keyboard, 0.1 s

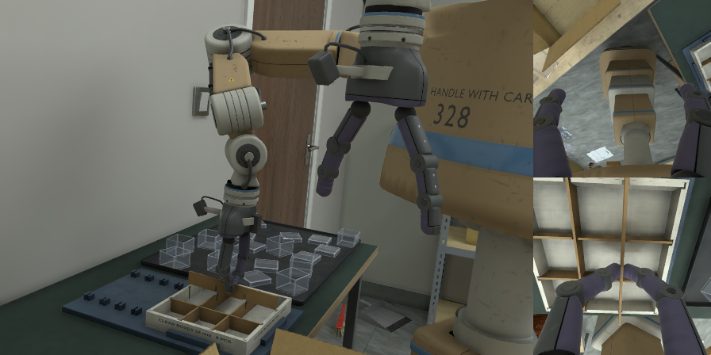R -34 354 838, -3 100 1, 41 0 91, 0, tips 0 -8 146, 0 6 146. L 114 108 491, 0 100 0, -54 0 84, 126, tips 0 75 146, 0 -74 147. Base. Camera 422, 1 19 98, 100 -8 0

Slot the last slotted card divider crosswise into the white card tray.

R> f2
